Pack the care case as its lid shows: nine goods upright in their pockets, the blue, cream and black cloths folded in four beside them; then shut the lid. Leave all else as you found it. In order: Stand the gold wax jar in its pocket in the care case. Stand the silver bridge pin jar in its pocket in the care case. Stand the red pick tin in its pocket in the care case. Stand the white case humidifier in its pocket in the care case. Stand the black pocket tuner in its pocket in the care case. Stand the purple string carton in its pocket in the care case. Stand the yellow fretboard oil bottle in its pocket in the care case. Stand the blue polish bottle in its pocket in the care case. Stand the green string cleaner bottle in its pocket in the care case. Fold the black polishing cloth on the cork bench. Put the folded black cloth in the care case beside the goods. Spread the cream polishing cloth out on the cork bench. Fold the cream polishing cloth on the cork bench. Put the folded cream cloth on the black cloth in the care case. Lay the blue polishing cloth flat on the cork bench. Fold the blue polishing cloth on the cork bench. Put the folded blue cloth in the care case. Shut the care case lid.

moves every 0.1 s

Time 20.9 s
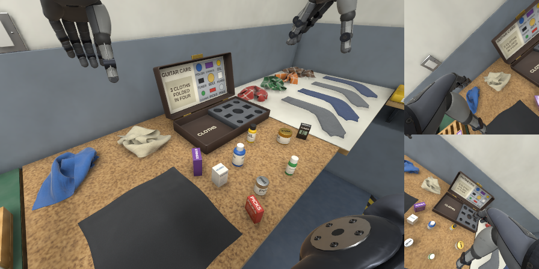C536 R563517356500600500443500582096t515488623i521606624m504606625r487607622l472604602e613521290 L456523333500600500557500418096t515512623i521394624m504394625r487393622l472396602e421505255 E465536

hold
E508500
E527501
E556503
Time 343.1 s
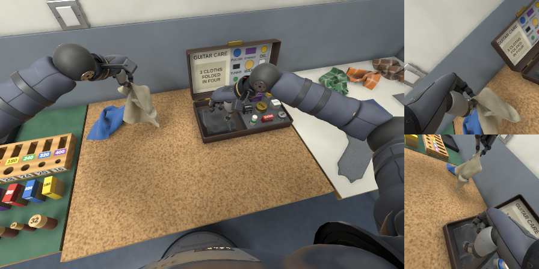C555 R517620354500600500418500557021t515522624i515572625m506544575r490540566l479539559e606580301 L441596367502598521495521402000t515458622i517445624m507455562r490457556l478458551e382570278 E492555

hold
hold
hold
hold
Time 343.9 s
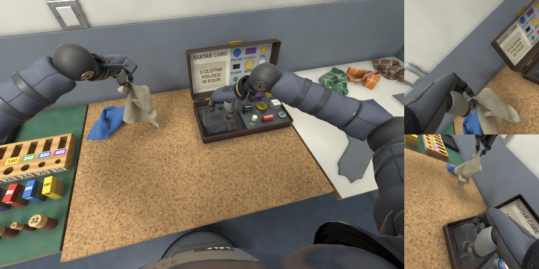C555 R517620354500600500418500557021t515522624i515572625m506544575r490540566l479539559e606580301 L441596367502598521495521402000t515458622i517445624m507455562r490457556l478458551e382570278 E492555

hold
hold
hold
hold
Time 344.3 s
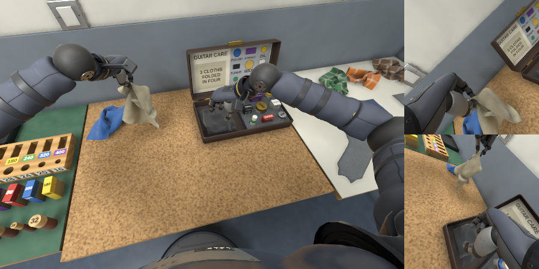C555 R517620354500600500418500557021t515522624i515572625m506544575r490540566l479539559e606580301 L441596367502598521495521402000t515458622i517445624m507455562r490457556l478458551e382570278 E492555

R498499500498502502500 L500497499500499501500e499494501
R495498501496505505500 L501495497500497501500e499495501
R492497501493507508500 L502492495500496500500
R490497501491509509500 L503490494500495500500
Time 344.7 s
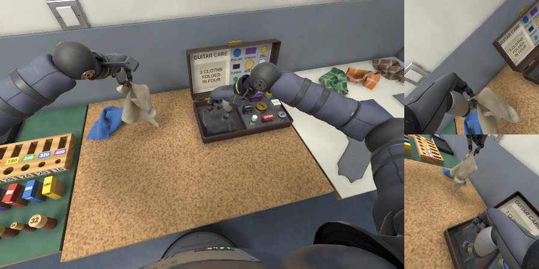C555 R514619354492599493423498563021t515522624i515572625m506544575r490540566l479539559e605581301 L442594366500598521499521402000t515458622i517445624m507455562r490457556l478458551e382568278 E492555

R489496502491510510500 L502488494500494500500
R489496502491510511500 L502489493500493500500
R489496501490510511500 L502490493500494500500
R489496501490510511500 L503490493500494500500
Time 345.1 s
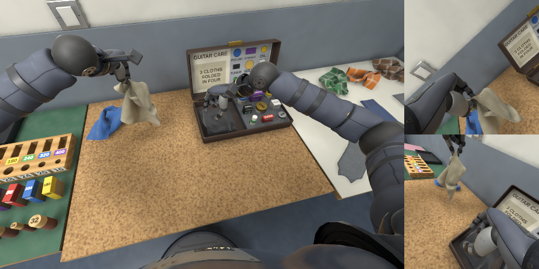C555 R509617354474595481433497575021t515522624i515572625m506544575r490540566l479539559e604583301 L442589363498598521508521403000t515458622i517445624m507455562r490457556l478458551e383567280 E492555

R489497501491510510500 L503489493500494500500
R489497501491509510500 L503489493500494500500
R489497501491509511500 L502489494500494500500
R490497501491510511500 L502489494500494500500
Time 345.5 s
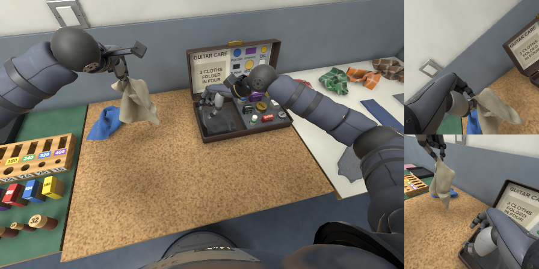C555 R503616355457586474445498583021t515522624i515572625m506544575r490540566l479539559e602587300 L443585360497598521517521404000t515458622i517444624m507455562r490457556l478458551e384565282 E492555

R488498501491510511500 L503489493499493500500
R486498500492510511500t500499500i500501500 L503489493499493500500
R484498500494510512500 L503489493500494501500
R483497500496510513500i500501500e497511494 L503489493500494501500
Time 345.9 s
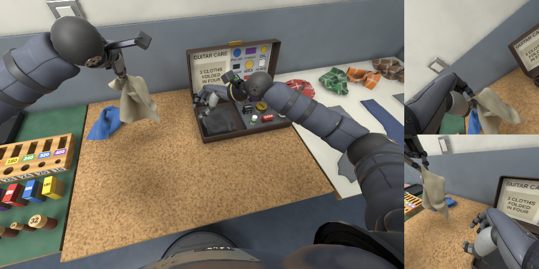C555 R498615355441576472456499590022t515521624i515573625m506544575r490540566l479539559e601591299 L444580358495598520525521406000t515458622i517444624m507455562r490457556l478458551e386563285 E492555

R482498500496510513500 L503489493500493500500
R482499500496510513500t500499500i500501500 L503489493500493500500
R481499500496511514500 L503490493500493500500
R481498500496511514500 L503489494500493500500
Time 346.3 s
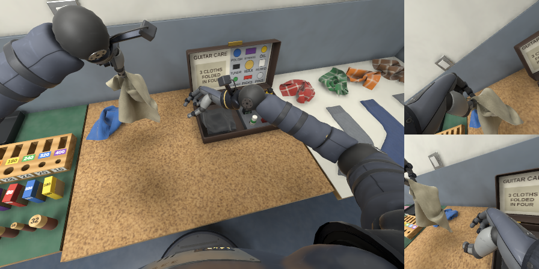C555 R488613355422559480473498596023t515520624i515574625m506544575r490540566l479539559e598598296 L446575354492598520536521409000t515458622i517444624m507455562r490457556l478458551e389561288 E492555

R480499499495510513500 L503489493500494500500e505488506
R482499500496510512500 L503490493499494500500e503485505
R485499500497508510500 L502492494499495500500e504487505
R489499499498506508500 L502494496500496500500e502489503
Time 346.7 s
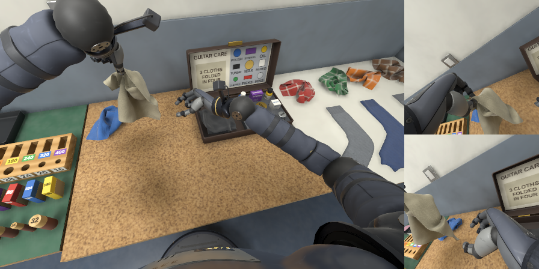C555 R481612356411544487486499599023t515520624i515574625m506544574r490540566l479539559e591607291 L447571352491598518543520412000t515458622i517444624m507455562r490457556l478458551e391555291 E492555

R494499500499504504500
R498500500 L500498500
R500501500500500500500
hold
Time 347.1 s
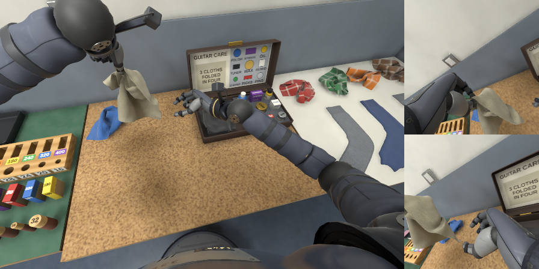C555 R479612356410542489488500599023t515520624i515574625m506544574r490540566l479539559e589610289 L447571352491598519544521413000t515458622i517444624m507455562r490457556l478458551e391554291 E492555

hold
hold
hold
hold
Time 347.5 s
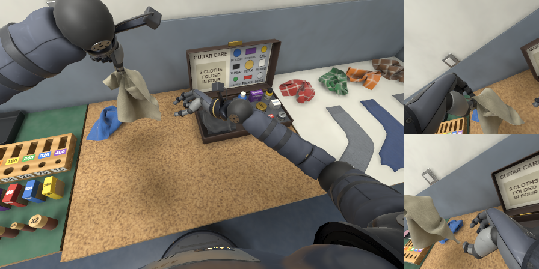C555 R480612356410542489488500599023t515520624i515574625m506544574r490540566l479539559e589609289 L447571352491598519544521413000t515458622i517444624m507455562r490457556l478458551e391554291 E492555

hold
hold
hold
hold
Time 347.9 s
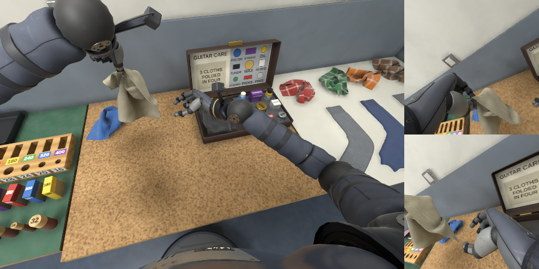C555 R480612356410542489488500599023t515520624i515574625m506544574r490540566l479539559e589609289 L447571352491598519544521413000t515458622i517444624m507455562r490457556l478458551e391554291 E492555

hold
hold
hold
hold
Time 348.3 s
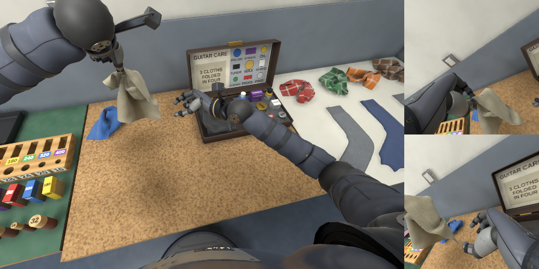C555 R480612356410542489488500599023t515520624i515574625m506544574r490540566l479539559e589609289 L447571352491598519544521413000t515458622i517444624m507455562r490457556l478458551e391554291 E492555

hold
hold
hold
hold
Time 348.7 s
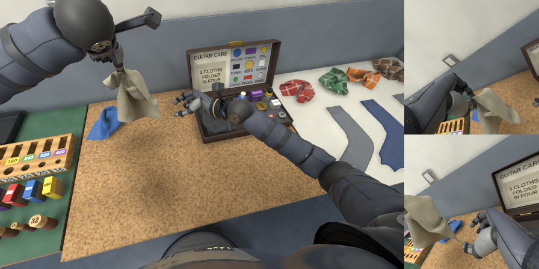C555 R480612356410542489488500599023t515520624i515574625m506544574r490540566l479539559e589609289 L447571352491598519544521413000t515458622i517444624m507455562r490457556l478458551e391554291 E492555

hold
hold
hold
hold
R496501499
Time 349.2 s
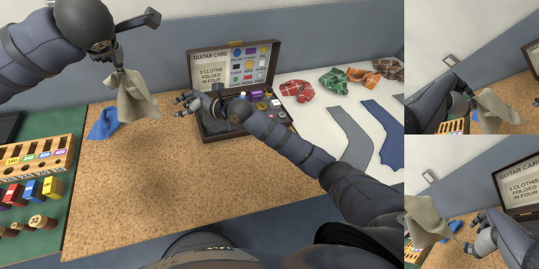C555 R480612356410542489488500599023t515520624i515574625m506544574r490540566l479539559e589609289 L447571352491598519544521413000t515458622i517444624m507455562r490457556l478458551e391554291 E492555

R491504498
R486507497
R482508496
R480509496
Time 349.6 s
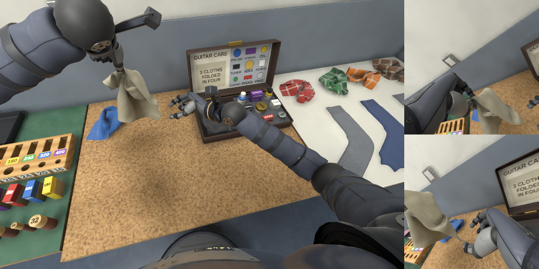C555 R474615355410542489488500599023t515520624i515574625m506544574r490540566l479539559e584612289 L447571352491598519544521413000t515458622i517444624m507455562r490457556l478458551e391554291 E492555

R480509496
R480510496
R480509496
R484508496
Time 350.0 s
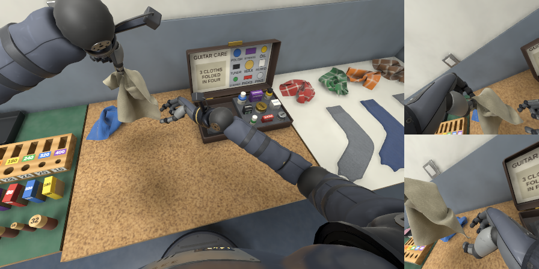C555 R466619353410542489488500599023t515520624i515574625m506544574r490540566l479539559e576616288 L447571352491598519544521413000t515458622i517444624m507455562r490457556l478458551e391554291 E492555

R488505497
hold
R498500500
hold
hold
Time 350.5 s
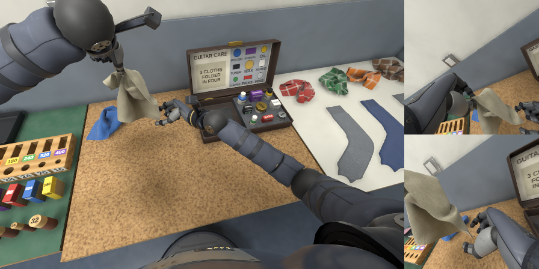C555 R462620352410542489488500599023t515520624i515574625m506544574r490540566l479539559e573617288 L447571352491598519544521413000t515458622i517444624m507455562r490457556l478458551e391554291 E492555

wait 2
Rt501503500i500497500
Rt501507499i501493499m500500499r500500499
Rt500503500i499497500m500500499r500501500
Rt500508499i500492499r500500499
Rt499500501i499499501m500500501r500500501
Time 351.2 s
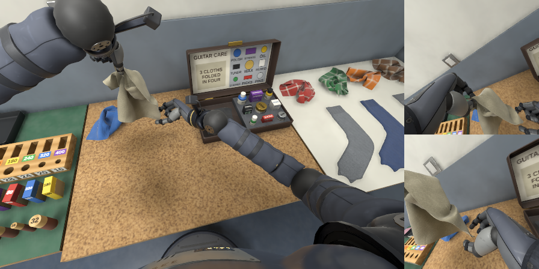C555 R462620352410542489488500599016t515525624i515569625m506544573r490540566l479539559e573617288 L447571352491598519544521413000t515458622i517444624m507455562r490457556l478458551e391554291 E492555

Rt500501500i500497500m500500501r499500500
Rt501512497i502487496m500500498r500500498l500501498
Rt500504499i500495499m500501500r500500499l500501500
Rt501509498i501491498m500500498r500500498l500501499
